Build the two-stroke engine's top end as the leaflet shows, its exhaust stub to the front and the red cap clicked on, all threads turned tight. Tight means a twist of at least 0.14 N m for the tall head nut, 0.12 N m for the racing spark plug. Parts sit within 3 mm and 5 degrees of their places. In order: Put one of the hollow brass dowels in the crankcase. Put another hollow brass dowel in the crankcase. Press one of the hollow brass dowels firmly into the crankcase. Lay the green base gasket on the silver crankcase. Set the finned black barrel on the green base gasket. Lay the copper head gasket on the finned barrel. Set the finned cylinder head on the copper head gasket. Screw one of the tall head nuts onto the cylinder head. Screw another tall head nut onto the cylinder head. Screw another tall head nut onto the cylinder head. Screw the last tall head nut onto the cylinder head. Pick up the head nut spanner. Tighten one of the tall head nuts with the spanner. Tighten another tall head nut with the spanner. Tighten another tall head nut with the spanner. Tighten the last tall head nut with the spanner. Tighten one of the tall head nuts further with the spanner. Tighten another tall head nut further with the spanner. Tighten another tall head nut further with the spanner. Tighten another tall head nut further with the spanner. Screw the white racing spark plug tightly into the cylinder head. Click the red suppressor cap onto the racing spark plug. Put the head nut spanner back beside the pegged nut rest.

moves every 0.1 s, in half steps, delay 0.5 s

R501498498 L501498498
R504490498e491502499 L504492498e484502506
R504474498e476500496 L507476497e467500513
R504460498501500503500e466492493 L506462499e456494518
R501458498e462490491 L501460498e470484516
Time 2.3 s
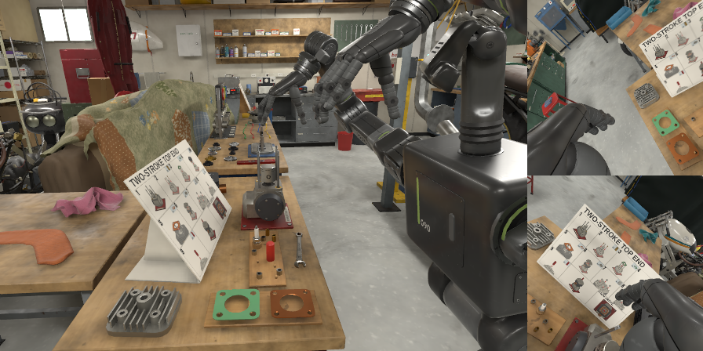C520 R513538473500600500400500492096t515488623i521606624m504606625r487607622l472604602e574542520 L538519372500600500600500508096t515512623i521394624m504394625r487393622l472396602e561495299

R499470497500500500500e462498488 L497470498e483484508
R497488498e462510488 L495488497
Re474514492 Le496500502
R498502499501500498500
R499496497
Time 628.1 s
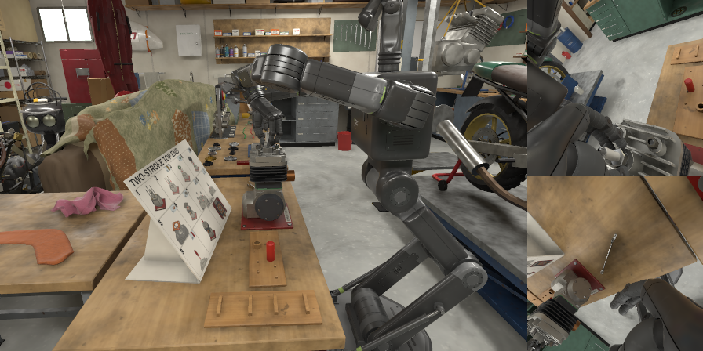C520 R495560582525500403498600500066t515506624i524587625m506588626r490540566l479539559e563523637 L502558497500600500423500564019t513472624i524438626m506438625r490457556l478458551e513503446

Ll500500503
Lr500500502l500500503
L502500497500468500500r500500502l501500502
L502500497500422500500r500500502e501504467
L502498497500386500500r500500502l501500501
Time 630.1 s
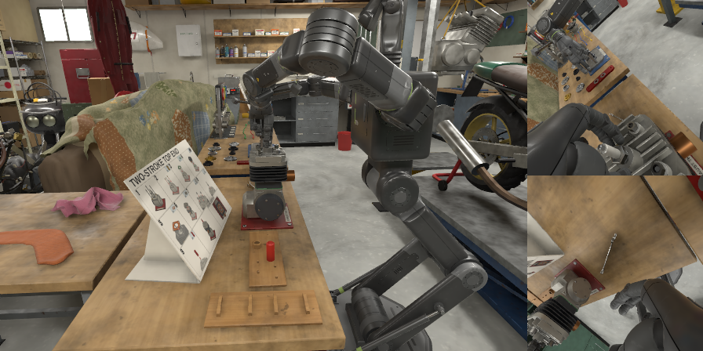C520 R495560582525500403498600500066t515506624i524587625m506588626r490540566l479539559e563523637 L502559497500600499507499400028t515475624i524432626m507431625r490460566l479461559e531492405

L499500494500462500500e519478540
L498498496500464500500e515480535
L501498498500464500500e507490525
L502498501500464500500e494500505
L500498500502442501500e476516493
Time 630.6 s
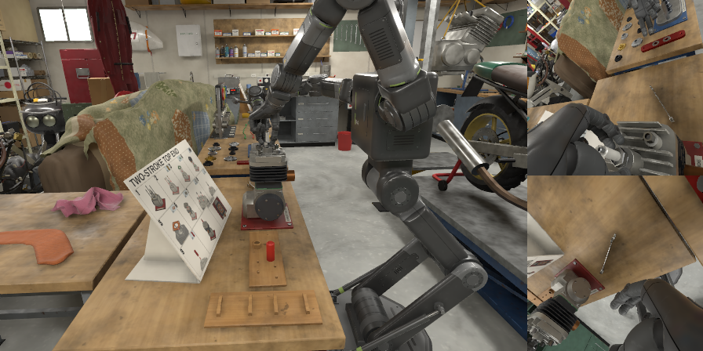C520 R496560583525500403498600499066t515506624i524587625m506588626r490540566l479539559e563523637 L502558497500600500565500424028t515475624i524432626m507431625r490460566l479461559e549460427

L498498499502412501500e456526501
L499498497502388501500e439536521
L501498498500376500500e426546544
L503498499500374500500e415560553
L503500499498374499500e420564564
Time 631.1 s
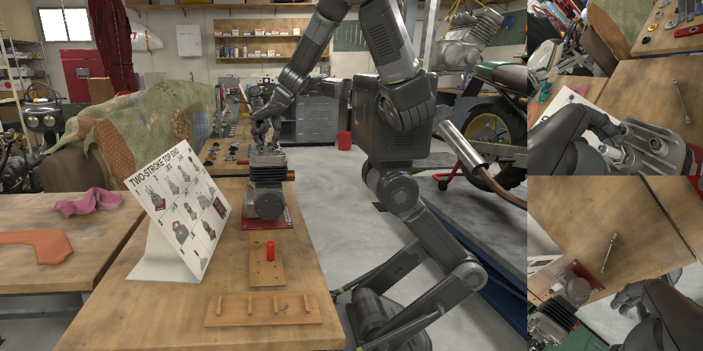C520 R496560582525500403498600500066t515506624i524587625m506588626r490540566l479539559e562523637 L502558497500600499585499447028t515475624i524432626m507431625r490460566l479461559e552457433

L502500497498374499500
L502502497499372497500t500499500i500502500
L504500498500372500500t501497499i500503499m500501499
L503498499500374500500t501491498i500505499m500504499r500499499l500500499e473536561
L503500499500402500500t501487497i499506498m499506498r500500497l500500497e470540533
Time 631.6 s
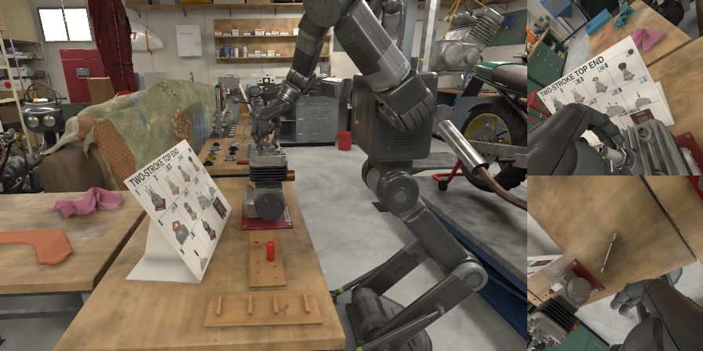C520 R496560582525500403498600500066t515506624i524587625m506588626r490540566l479539559e562523637 L502558497499600501594500535028t515475624i523432626m507431625r490460566l479461559e538466438

L501500498501448498500t500503501i500504501m500504501r500500501l500500501
Lm500502501
L502500494i501497500m500502501
L502500497500530500500m500504500
L501500498500574500500i500496500m500505500
